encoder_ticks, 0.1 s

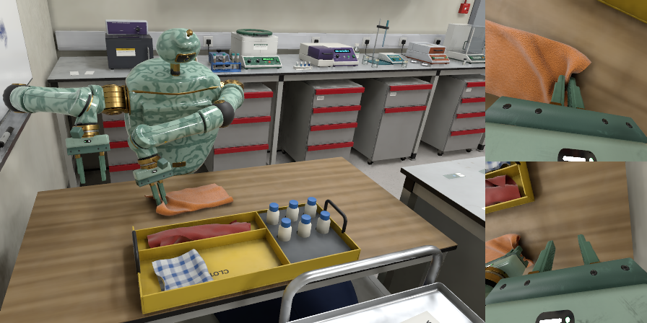R joints 135 67 -106 116 -121 96 20, 552 -324 941, 37 1 -93, -1 -100 -1, 45. L joints 111 -20 -100 61 -135 108 56, 550 -135 823, 31 17 -94, 17 -98 -12, 8. Torso joints 166. Base. Camera 1543 -263 1462, -83 34 -44, 35 93 5
3589,2811,844,3365,674,3135,2277,45,3312,1817,909,2742,509,3276,2687,8,166,0,0,2048

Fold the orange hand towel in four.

3589,2811,844,3365,674,3135,2278,45,3327,1854,933,2796,511,3273,2709,5,166,0,0,2048
